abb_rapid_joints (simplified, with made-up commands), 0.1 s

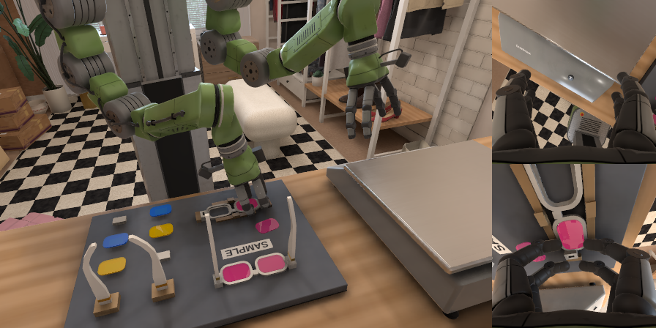R joints -24 -11 57 68 149 123 9, 504 44 27, 12 28 -95, -92 40 0, 28, tips 18 -23 130, 18 20 130, -18 15 129, -18 -15 129. L joints 17 -17 82 66 127 139 -145, 549 334 169, 34 10 -93, 26 -97 -1, 126, tips 18 74 147, 18 -74 147, -18 -74 147, -18 74 147. Torso joints 673. Base. Camera 954 -217 469, -74 39 -55, 49 87 -4
T_ROB_R: MoveAbsJ [-24.5,-10.8,56.7,67.9,149.1,123.0,8.7], v10, fine, tool0;
T_ROB_R: g_MoveTo 27.5;
T_ROB_R: Set_thumb [18.4,-23.1,130.1];
T_ROB_R: Set_index [18.4,20.4,130.1];
T_ROB_R: Set_middle [-18.4,14.7,129.5];
T_ROB_R: Set_ring [-18.4,-14.7,129.4];
T_ROB_L: MoveAbsJ [17.0,-16.8,81.7,65.7,127.0,139.1,-145.2], v10, fine, tool0;
T_ROB_L: g_MoveTo 126.1;
T_ROB_L: Set_thumb [18.4,74.0,146.6];
T_ROB_L: Set_index [18.4,-74.1,146.5];
T_ROB_L: Set_middle [-18.4,-74.1,146.5];
T_ROB_L: Set_ring [-18.4,74.1,146.5];
Set_torso [673.1];
Set_base [0.0,0.0,0.0];

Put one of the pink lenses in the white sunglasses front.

T_ROB_R: MoveAbsJ [-24.5,-10.9,57.0,67.9,149.0,123.3,8.5], v20, fine, tool0;
T_ROB_R: g_MoveTo 36.2;
T_ROB_R: Set_thumb [18.4,-29.1,130.6];
T_ROB_R: Set_index [18.4,27.0,130.6];
T_ROB_R: Set_middle [-18.4,21.8,130.0];
T_ROB_R: Set_ring [-18.4,-21.7,129.9];
Set_base [0.0,0.1,0.0];
